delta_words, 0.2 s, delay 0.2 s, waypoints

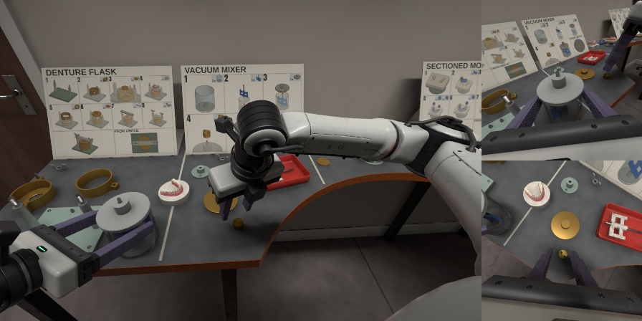R -12 396 342, -15 95 27, 88 1 47, 48. L -239 388 306, 42 38 83, 89 0 -45, 95. Base. Head -30 37. Camera 463, 0 60 80, 100 0 0

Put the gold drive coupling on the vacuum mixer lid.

R right 6 down 15 away 1 cw 1 L right 0 tipaway 0 close 10 B500500500
